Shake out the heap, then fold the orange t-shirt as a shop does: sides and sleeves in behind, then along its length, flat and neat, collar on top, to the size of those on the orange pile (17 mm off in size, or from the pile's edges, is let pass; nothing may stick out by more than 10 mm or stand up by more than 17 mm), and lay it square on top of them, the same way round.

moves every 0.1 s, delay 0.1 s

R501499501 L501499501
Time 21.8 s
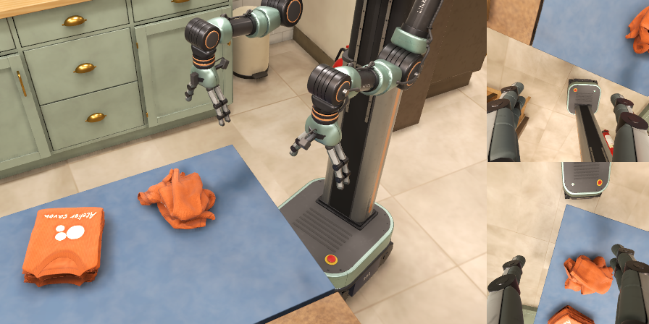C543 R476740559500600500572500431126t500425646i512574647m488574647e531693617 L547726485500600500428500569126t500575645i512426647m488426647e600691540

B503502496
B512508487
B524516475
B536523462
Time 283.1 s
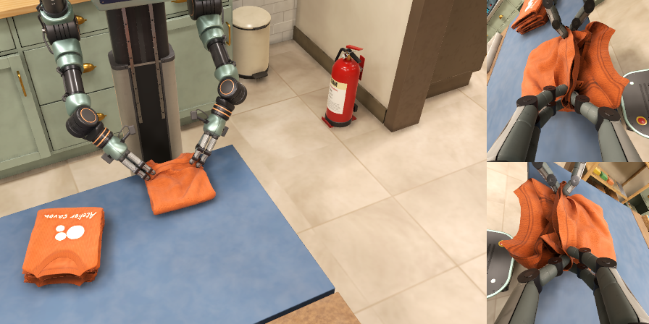C543 R433782535573565480527445421000t500495646i512506648m488503646e368708614 L468782549454565440473555579000t500508646i512493647m488492648e471707651

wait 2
R500497500 L500498500
R500495501499500500500 L500495500
R500492501 L500492501499500500500
R500490501498500499500 L500490501498500500500
R500488501498500499500 L499490501498500499500
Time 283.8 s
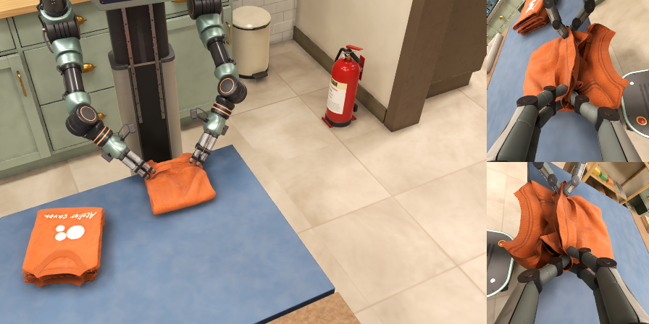C543 R433780535573565479527444421000t500495646i512506648m488502646e368708616 L468780549454565439473555579000t500508646i512493647m488492648e471707652

R500489502498500499500 L499489501498500499500
R500489502497500499500 L499489502497499499500
R499489503496500499500 L499490502496499499500
R499490505496500499500 L499491503496500499500
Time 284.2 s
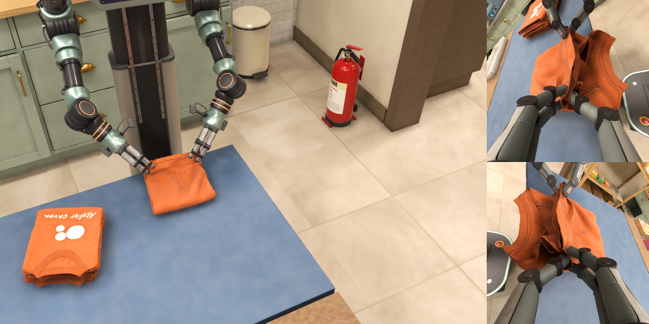C543 R433775536574563477526441424000t500495646i512506648m488502646e367706619 L467775549456563436474559577000t500508646i512493647m488492648e469705655

R498491506496500498500 L499491504496500499500
R498492508495500498500 L499492506495500498500
R497494509495500498500 L498493507495500499500
R497496510495500498500 L498495507495500499500
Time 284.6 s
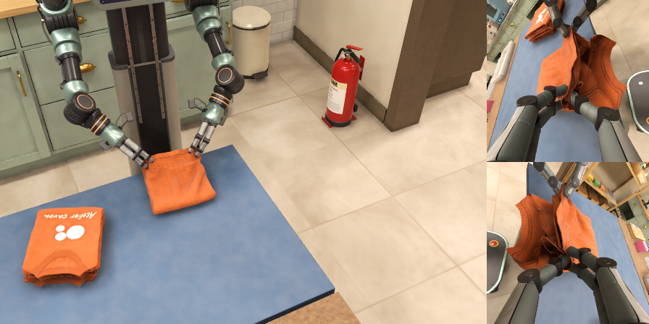C543 R433772538576560473525436427000t500495646i512506648m488502646e366703623 L467772551457560433475564573000t500507646i512493647m488492648e468702658

R497498510495500498500 L498498508495500498500
R498500511494500498500 L498501508494500498500
R498502510494500498500 L498502508494500498500
R498502508495500499500 L499502506495500499500
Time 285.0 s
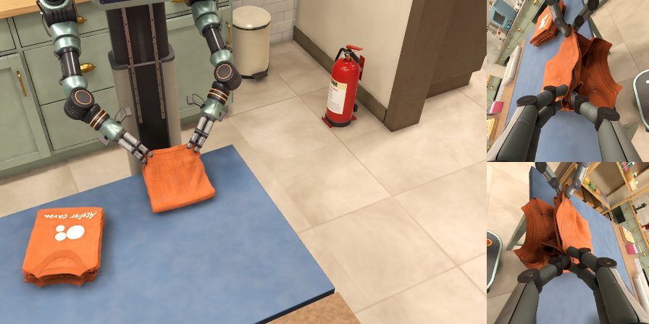C543 R431771543577555468523430433000t500495646i512506648m488502646e365700627 L466771554458555428477570568000t500507646i512493647m488492648e467700662

R498502506497500499500 L499502504497500499500
hold
hold
hold
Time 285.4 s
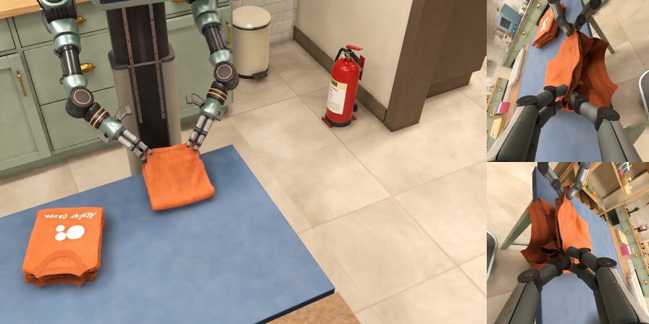C543 R431772545578553466522427435000t500495646i512506648m488502645e365699628 L466772556459553426478573565000t500507646i512493647m488492648e467699662

hold
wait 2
R500502500 L500501501
R500504501499500500500 L499504501499500499500
R499506502 L499506502
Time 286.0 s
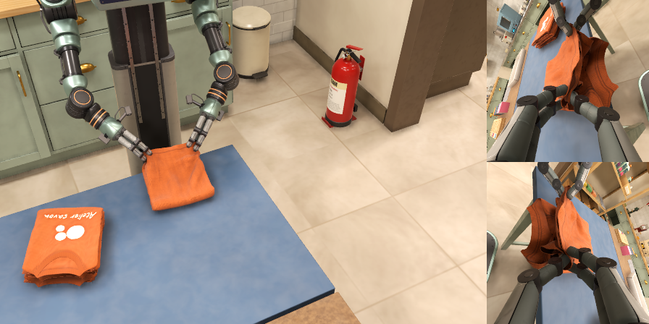C543 R431773545578553466522427436000t500495646i512506648m488502645e365699628 L466773556459553426478573565000t500507646i512493647m488492648e467699662

R499507502499500500500 L499507502499500500500
R498509502 L499509502499501500500
R499509501499500500500 L499509501
R499509501 L500509501499500499500
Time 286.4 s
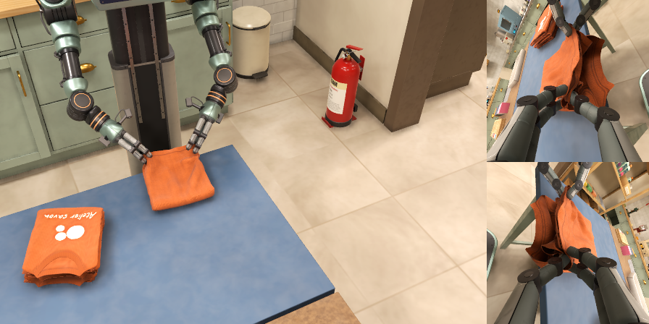C543 R430776546578552465522426437000t500495646i512506648m488502645e364700627 L465776557459552426479574564000t500507646i512493647m488492648e468700662

R499508500 L500508501
R498507500 L500507501500500500500
R499505500 L500505501
L500503500
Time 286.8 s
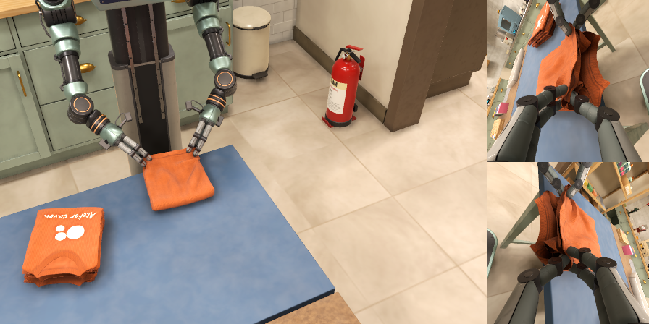C543 R430779546578552465522426437000t500495646i512506648m488502645e364701626 L465779557459552425479574563000t500507646i512493647m488492648e469701661

R500501500 L500501500
hold
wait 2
R501498499500500499500t500528481i500475486m500481489 L500498499t500471481i500523488m500525486
R501497499t500518488i500485491m500491494 L500497499t500481488i500513492m500515491
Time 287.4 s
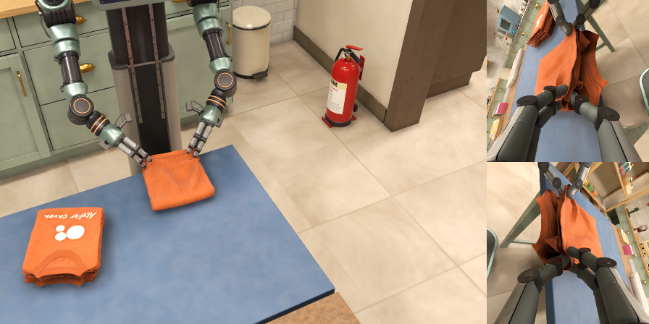C543 R430780546578552465522426437000t500495646i512506648m488502645e364701626 L465780557459552425479574563000t500507646i512493647m488492648e469701661

R501496498t500497497i500502497m500507499 L500497498t500501497i500497498m500498497
Rt500484500i500514499m500518501 L501497498t500514500i500487500m500488499
R501497498t500482501i500515500m500520502 L501497498t500516501i500486501m500487500
R501497499t500485501i500514501m500516502 L501497499t500514501i500488501m500488501
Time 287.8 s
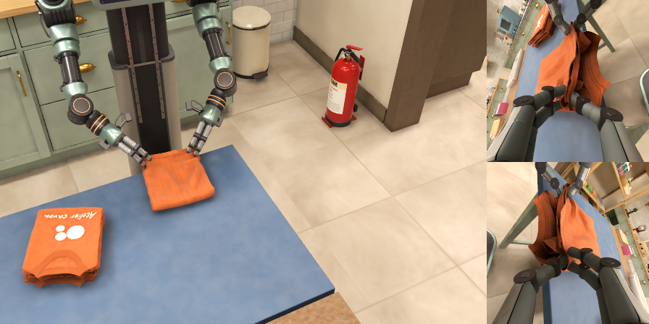C543 R430778545578552465521425437016t500483645i512516646m488516646e364701626 L465778556459552425479574563017t500518646i512483646m488484646e468701661

R500497499t500494501i500506501m500506501 L500497499t500505500i500495500m500495500
R500497500t500499500i500501500 L500497500i500499500
R499497501t500501500m500499500 L500497501
R499497503 L499497503t500499500
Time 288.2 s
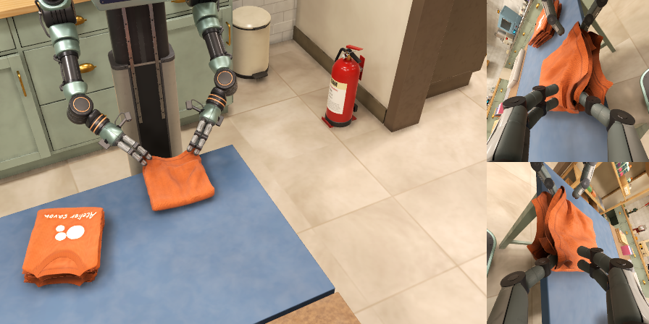C543 R430777545578552465521425437028t500477646i512522647m488522647e364700626 L465777556459552425479574563027t500523646i512478647m488479646e468701661

R498498507 L498498507
R497499510 L496499510
R495500513 L496500513
R495500515 L495500515
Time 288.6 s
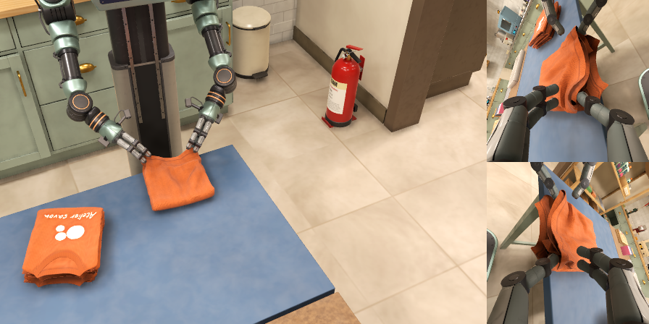C543 R429777548578552465521426437027t500478645i512521646m488521647e363698629 L464777560459552425479574563026t500522646i512479647m488479646e467698664

R495500515 L495500515
R496500513 L495499513
R496499510 L496499510
R497499507 L497500507
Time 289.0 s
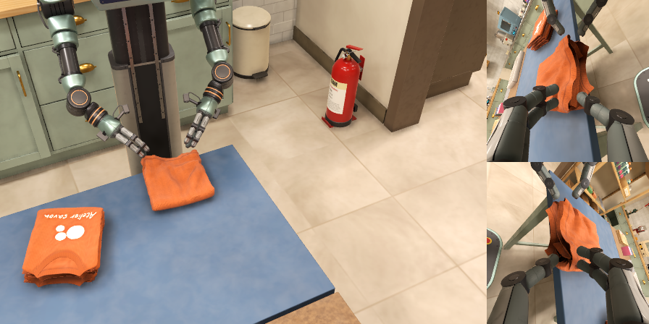C543 R427777554578552465521425437027t500478645i512521646m488521647e362695632 L462777566459552425479574563026t500522646i512479647m488479646e466695667

R499500504 L499500504
hold
R500500500
hold
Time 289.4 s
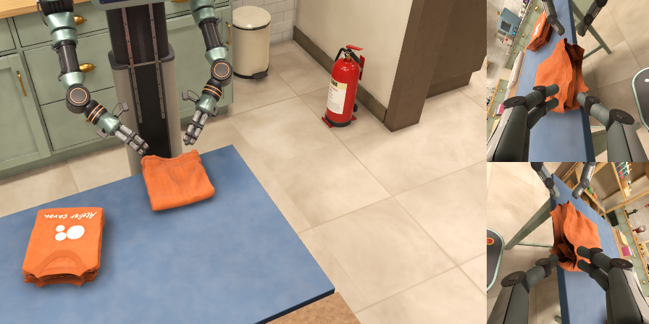C543 R426777556578552465521425437027t500478645i512521646m488521647e362695633 L462777567459552425479574563026t500522646i512479647m488479646e466695668

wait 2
R501500500500499500500t500491500i500508500m500508500 L500500500499500501500t500509500i500492500m500492500
R502500499500499499500t500483500i500517500m500517500 L499500501t500517500i500483500m500483500
R502501499499499499500t500476500i500524500m500524500 L499501500499500501500t500524500i500476500m500476500
R502502498499499499500t500479500i500522500m500522500 L500502499498501500500t500521500i500478500m500478500
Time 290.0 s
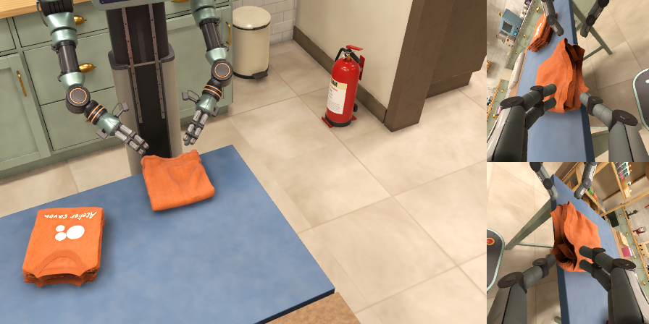C543 R427777556579551466521425437048t500466646i512532647m488532647e362695632 L461777567458551425478575563048t500533646i512468647m488468647e466695668

R502503498499499499500 L500503497
R502503498499499499500 L500503497498501500500
R502503498499499498500 L500503497
R502503498499499498500 L500503498499501500500
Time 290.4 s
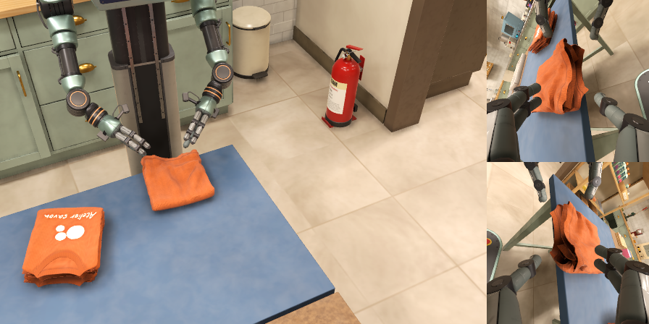C543 R427778555580549466521424439083t500450646i512549647m488549647e362697631 L461778567457549424479577561082t500550646i512451647m488451647e467696666

R502503499499499499500 L500503498498501500500
R502502499498499499500 L500503498
R502503499 L500503498498501501500
R502503498499499499500 L500502497
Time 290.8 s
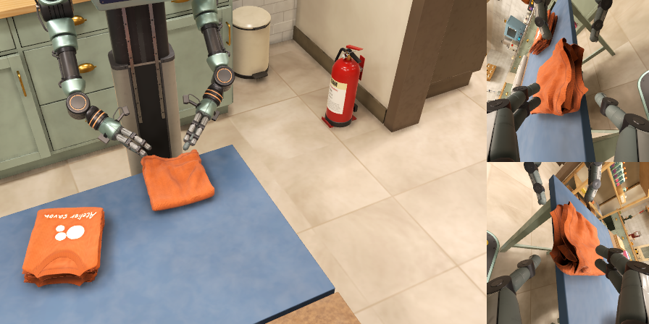C543 R428779555582547466520422441083t500449646i512550647m488550647e362698629 L461779566456546423479578559083t500551646i512450647m488450647e468698665

R502503498499499499500 L500503498499501500500
R502503498499499499500 L500503498499501500500
R502503498499499499500 L500503498498501500500
R502503498499499499500 L500503498498501500500
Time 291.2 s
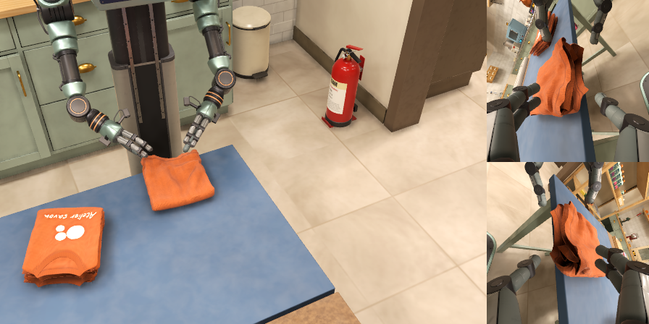C543 R429781554583545466520421442083t500449646i512550647m488550647e362699627 L461781565455545423480579558083t500551646i512450647m488450647e469699664

R502503498 L501503497
R501503496 L501503496
R502503494 L502504495
R502504493 L502504494
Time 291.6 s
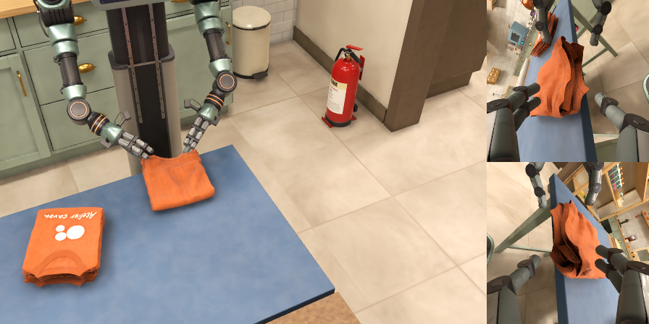C543 R430782553583544467519420443083t500449646i512550647m488550647e363701625 L461782564454544423480580557083t500551646i512450647m488450647e470701662

R503504492 L503503493
R503503491 L502503493
R503502491 L502503494
R503502492 L502502494
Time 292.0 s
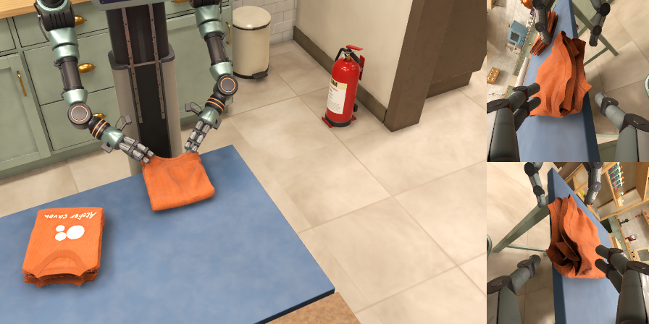C543 R431784549583544467519420443083t500449646i512550647m488550647e364703623 L462784561455544423480580557083t500551646i512450647m488450647e471702660

R502502493 L502502495
R502501494 L502502496
R502501496 L501501497
R501501497 L501500497
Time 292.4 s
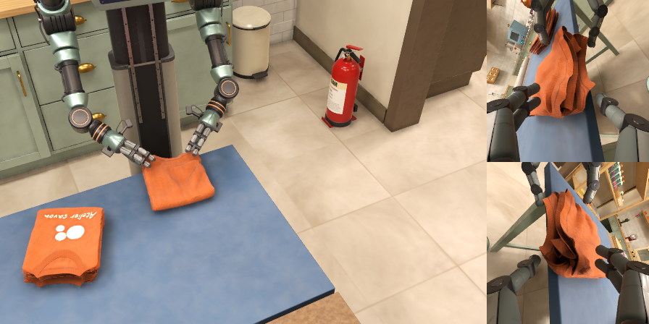C543 R432784547583544467520420443083t500449646i512550647m488550647e364704621 L463785559455544423480580557083t500551646i512450647m488450647e472703658

hold
hold
hold
hold
R500500501501500500500t500510500i500492500m500492500 L500501501501501500500t500491500i500508500m500508500
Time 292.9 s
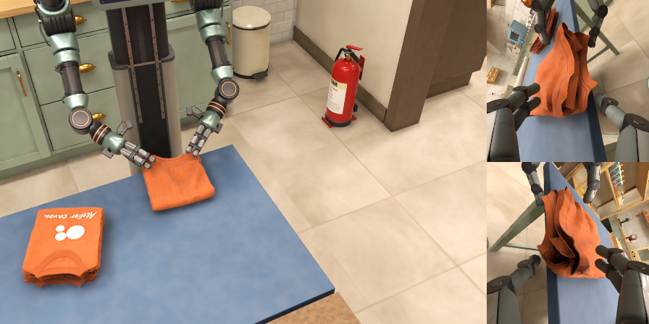C543 R432785546583544467520420443083t500449646i512550647m488550647e365704620 L463785559455544423480580557083t500551646i512450647m488450647e472704658

R499501501t500513500i500488500m500489500 L500502501502501501500t500487500i500511500m500512500
R499502501501500500500i500488500m500488500 L500502501i500511500m500512500
R500502501i500488500m500488500 L500502501i500512500m500512500
R500502501t500503500i500495500m500495500 L500502501t500497500i500505500m500505500
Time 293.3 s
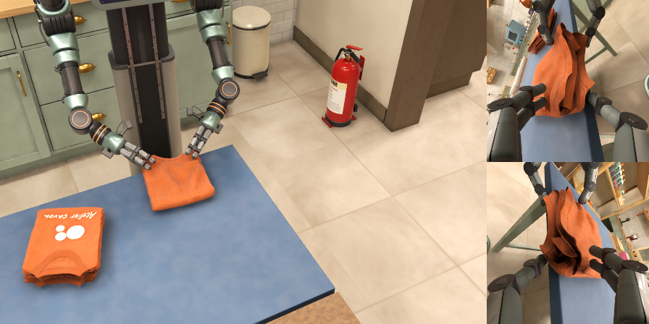C543 R432786547583545467520421442057t500462646i512535647m488536647e364705620 L463786559453545424480579558057t500538646i512464647m488465647e472704658

R500502501t500504500i500495500m500495500 L500502500t500495500i500505500m500505500
R500502501t500501500i500499500m500499500 L500502501t500499500i500501500m500501500
R500502501t500511497i500491498m500490498 L500502501t500492498i500507499m500507499
R499502501t500522494i500482496m500482496 L500502501t500491498i500508499m500508499
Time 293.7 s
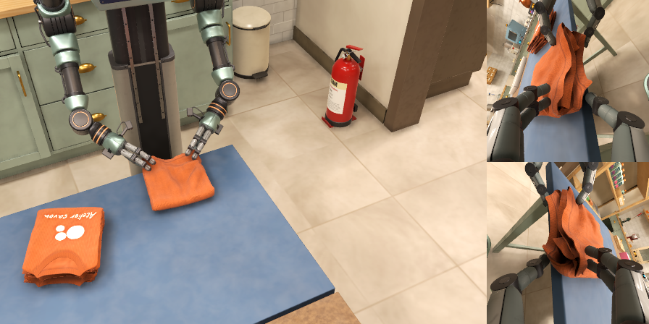C543 R432786547583545467519421442049t500466645i512532646m488532647e365705620 L463786560453545424480579558050t500535646i512467647m488467647e473704657

R499502501t500525493i500480495m500480495 L500502501t500490498i500509499m500508499
Rt500514497i500487498m500487498 L500501500t500502501i500498501m500497501
R500502501t500503501i500495500m500495500 L500501500i500495500
R500503502t500497503i500499502m500499502 L499502500t500506501i500495500
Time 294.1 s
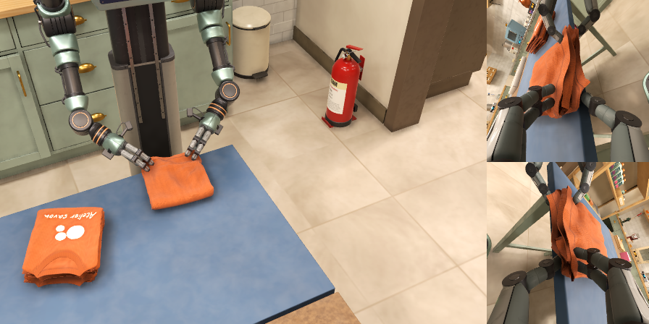C543 R431787548583545467519421442012t500486641i512514643m488515644e365705620 L463787560453545424480579558044t500531645i512470647m488470647e473704657

R499503502t500496503i500501502 L499504501m500498500
R499504501t500497502m500500501 L499504501t500501500i500499500
R500504501t500498502i500501501 L500504501t500499500
Rt500498501
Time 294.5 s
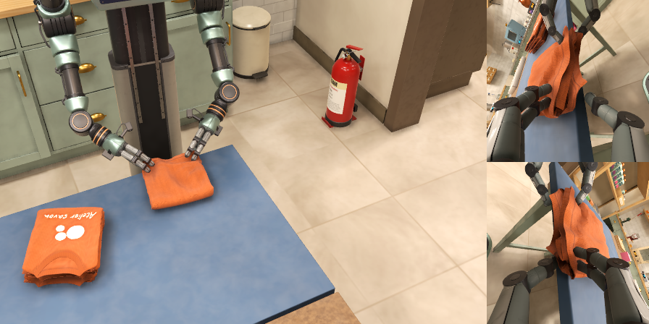C543 R431789548583544467519421442018t500482644i512516645m488518646e365705619 L462789560454545424480579558049t500534646i512468646m488468647e473705656

Rt500498501i500501501m500499501
hold
R500501500
L500500500
Rt500495501i500506501m500504500
Rt500487500i500515500m500514499
Rt500487500i500514500m500516499
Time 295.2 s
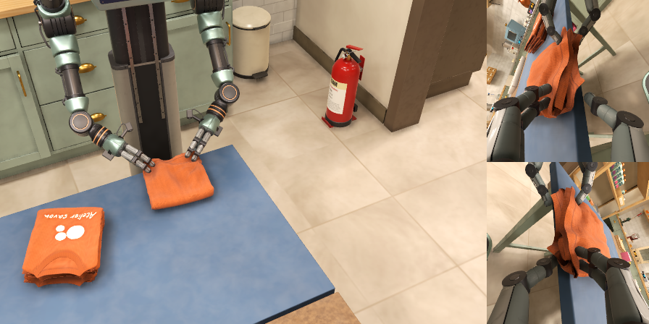C543 R431789549583545467519421442031t500476645i512522647m488524647e365705619 L462789561454545424480579558048t500533646i512468646m488468647e473705656

Rt500491500m500514499
Rm500504500
Rm500498500
hold
hold
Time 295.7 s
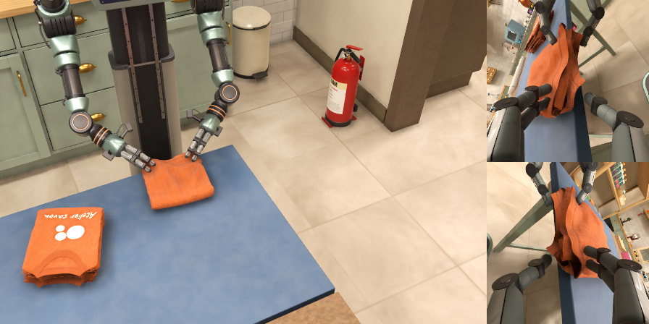C543 R431789548583545467519421442049t500467645i512532647m488533646e365705619 L462789561454545424480579558048t500533646i512468646m488468647e473705656

hold
Rm500499500
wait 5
R500502499 L500501499
R500504499500500501500 L500503498500500499500
R500504499 L500503499
R500503500 L499502501
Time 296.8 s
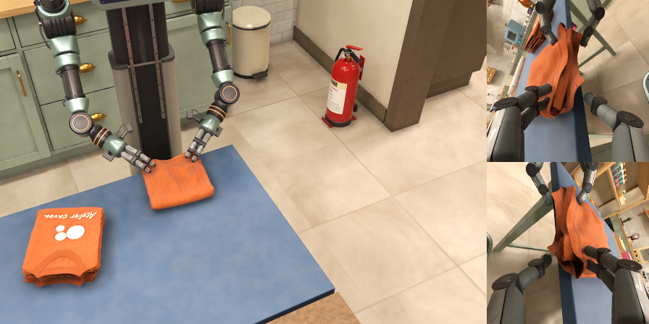C543 R431790548583545467520421442048t500467645i512532647m488533646e365706618 L462790560454545424481579558048t500533646i512468646m488468647e473705656

R500501501 L499501503
R499500502 L499501504
R499500504 L498500505
R498500504m500499500 L498500506m500502499
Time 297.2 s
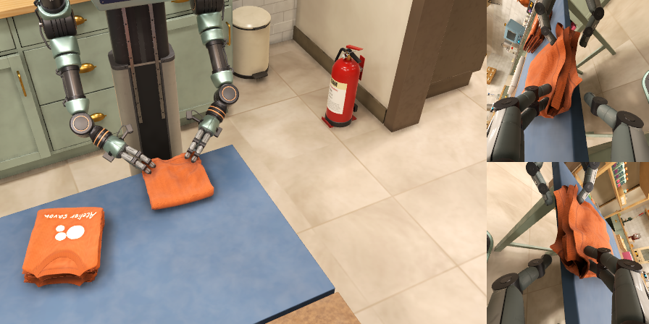C543 R431791549583545467520421442049t500467645i512532647m488533646e365705619 L462791561454545424481579558049t500533646i512468646m488467647e473705656

R498500504 L498500507
R498500504 L498500508
R499500505m500498500 L497500507
R499499505 L497499507m500502500
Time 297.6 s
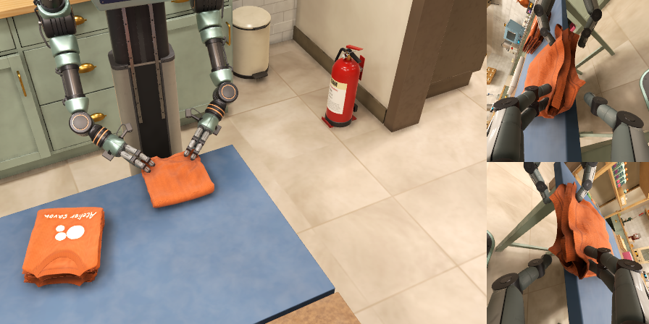C543 R430791551583545467520421442049t500467645i512532647m488533646e364705620 L461791564454545424481579558048t500533646i512468646m488467646e472704658

R499499504 L498499506
R499500503 L498500506
R499500502m500498500 L499500505m500502500
R499500502 L499500504
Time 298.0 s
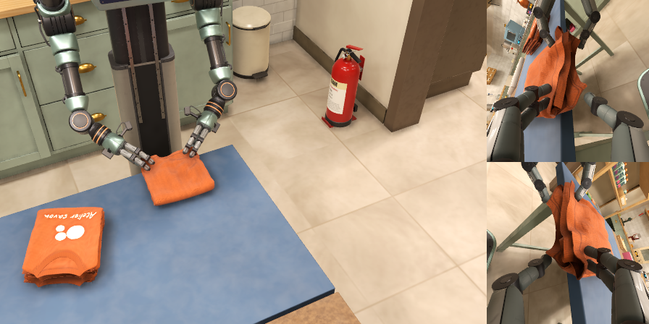C543 R430791552583545467520421442048t500467645i512532646m488532647e364704621 L460790567454545424481579558048t500533646i512468646m488468646e472703659

hold
Lm500502500
Rm500498500
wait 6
R501499499497500498500t500504500i500496500m500494500 L500500498496500499500t500496500i500504500m500505500
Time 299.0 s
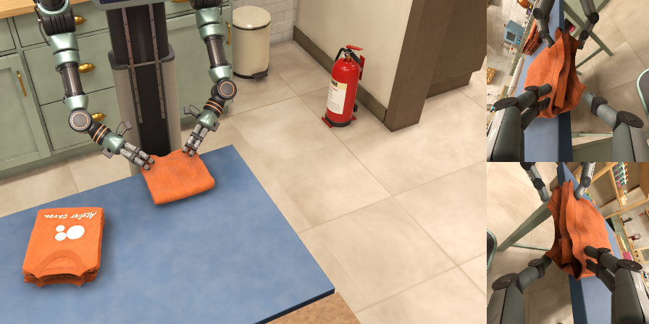C543 R430791553583545467520421442048t500467645i512532646m488532647e364704621 L460790567454545424481579558048t500533646i512468646m488468647e472703660

R501499498493500497500t500505500i500495500 L500500497493500498500t500495500i500505500
R501499497491500497500 L501499496491500498500t500495500m500505500
R501499497491500497500t500505500i500495500m500494500 L501499496491500498500t500495500i500505500m500505500
R502499497491500496500t500505500i500495500m500494500 L501500496491500497500t500495500i500505500m500505500
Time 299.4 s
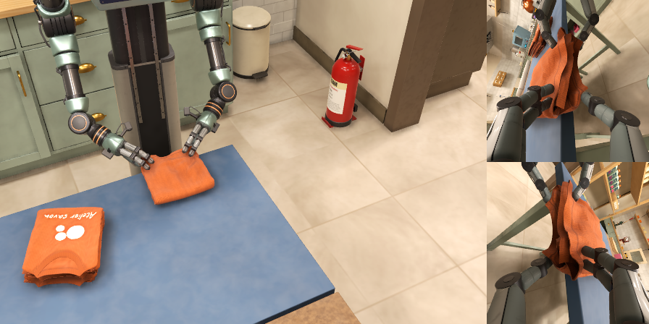C543 R430790552585538463517414451038t500472645i512527646m488527647e365705619 L460790566455537419483586549038t500528646i512473646m488473647e472704658

R501499497491500496500t500505500i500495500m500494500 L501500497491500497500t500495500i500505500m500505500
R501499497491500497500t500505500i500495500m500494500 L501499497490500497500t500495500i500505500m500505500
R501499497491500498500t500505500i500495500m500494500 L501498497491500497500t500495500i500505500m500505500
R501498498494500498500t500505500i500495500m500494499 L501497498495499498500t500495500i500505500m500505500
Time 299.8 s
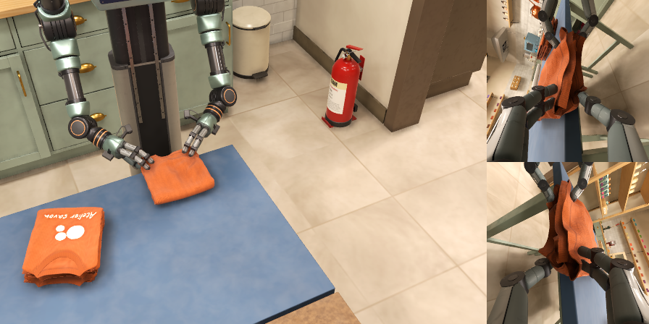C543 R430790551586529458513408463025t500478645i512521647m488520647e365707616 L461790565457528414487592537027t500522646i512478647m488478647e474706655

R500496499t500505500i500495500m500494499 L501496499t500495500i500505500m500505500
R500495499t500505500i500495500m500494500 L500495499t500495500i500505500m500505500
R500495500t500505500i500495500m500495500 L500495499t500494500i500505500m500505500
R500495499t500505500i500495500m500495500 L500495499t500494500i500505500m500506500
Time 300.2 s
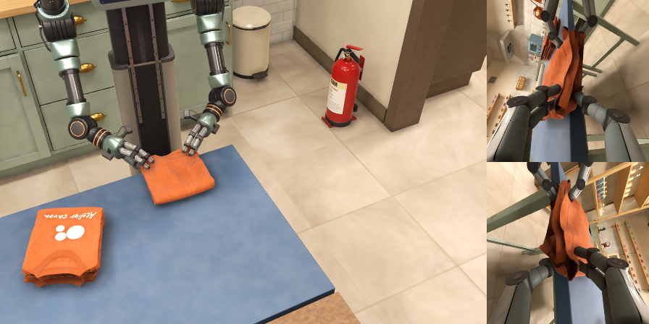C543 R430788550587527458512407465013t500485645i512515647m488514647e365707617 L461788565457527414487593536015t500516646i512484647m488483647e473705656

R500495500t500505500i500495500m500494500 L500495499t500494500i500505500m500506500
R500495499t500505500i500495500m500494500 L500495499t500494500i500506500m500506500
R501495499t500505500i500494500m500494500 L501496500t500493499i500506499m500507499
R501496499t500506500i500494500m500493499 L501496500t500492499i500507499m500507499
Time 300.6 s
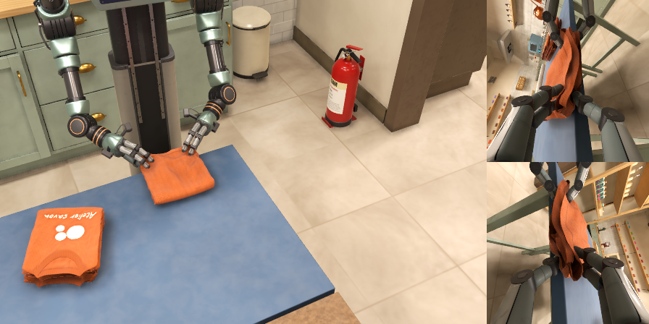C543 R430786550587527458512407465007t500488646i512512648m488511648e365706618 L461786564457527414487593536008t500512647i512487647m488487648e472704657

R500497500t500502499i500493499m500492499 L500497500t500497499i500507499m500508499
R500498500i500491499m500491499 L500498500i500507499m500504498
Ri500491498m500490498 Lt500497498i500508499m500503498
Ri500491499 Li500508499
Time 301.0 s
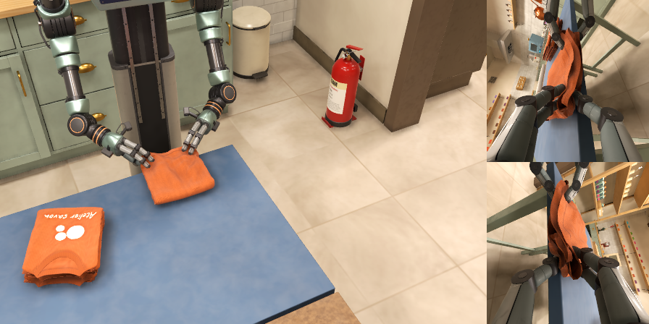C543 R431785550587527458512407465005t500485647i512508649m488507649e365705619 L461785564457527414487593536008t500514647i512491648m488487648e472704658

Rt500511496i500492496m500491495 Li500509499
Rt500522490i500484492m500483491 Lt500491497i500508497m500506498
Rt500532483i500476486m500475486 Lt500479490i500515492m500515494
Rt500533480i500474485m500473484 Lt500469483i500523487m500523489
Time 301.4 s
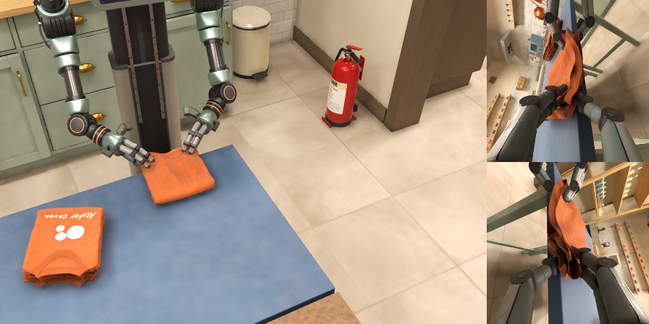C543 R431785550587527458512407465003t500487646i512507648m488506648e365705619 L461785564457527414487593536005t500513647i512492648m488488647e472704658

Rt500532481 Lt500467480i500526485m500525487
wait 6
R500495500503500501500 L500495498502501500500
R501490498506500502500 L501490497505501501500
R502484497509500504500 L502483494509500503500
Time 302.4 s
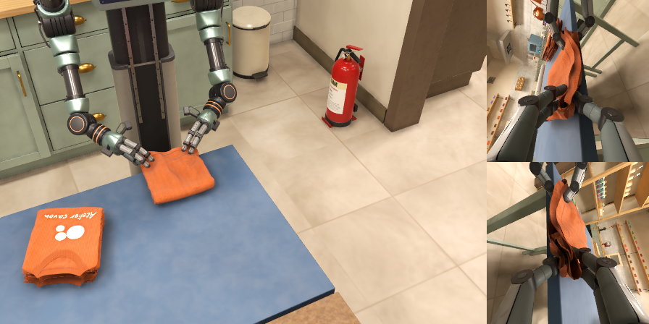C543 R431783550586530459513409461003t500487646i512507648m488506648e364704621 L461784564456530415487591539004t500512647i512492648m488489647e472703659

R503480495512500505500 L503479492511500504500
R503478493513501505500 L504478490512500504500
R503478491513501504500 L504479490513500504500
R503479490513500504500 L504479488514500505500
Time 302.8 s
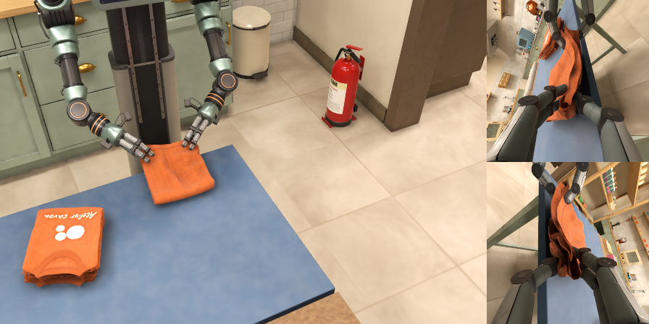C543 R432775547583542465519418446003t500487646i512507648m488506648e363700626 L462775560454541421482583554004t500512647i512493648m488490647e469700663

R503479491514500504500m500473485 L504479489514500505500
R503479493514500504500 L504479490514500505500
R502480496514500504500i500475486 L503479493514500505500
R502480497514500505500 L503480495513500505500
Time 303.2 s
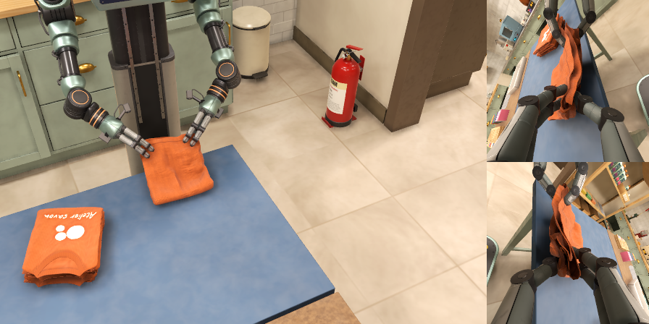C543 R433766545580554476524433430002t500487646i512507648m488506648e364700627 L464766556451554432477567570004t500512647i512493648m488490646e468699663

R501479498514500505500 L502479496514500505500
R501480499514500504500 L502480496514500504500
R501480499514500504500 L501480496513500504500
R501480498514500504500 L501480497513500505500i500525486m500523489
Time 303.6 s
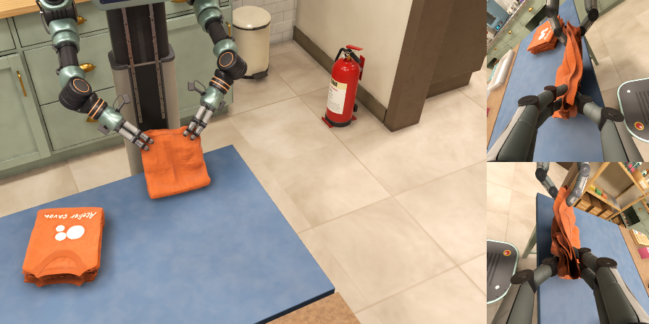C543 R433758544576563487528450418002t500487646i512506648m488506648e365701626 L464758555447563443473551582004t500512647i512493647m488490646e468701661

R500481499514500505500 L501481498514500505500
R500481499513500505500 L501482499514500505500
R500482501514500505500 L500482500514500505500
R500482503514500504500 L499482503514500504500
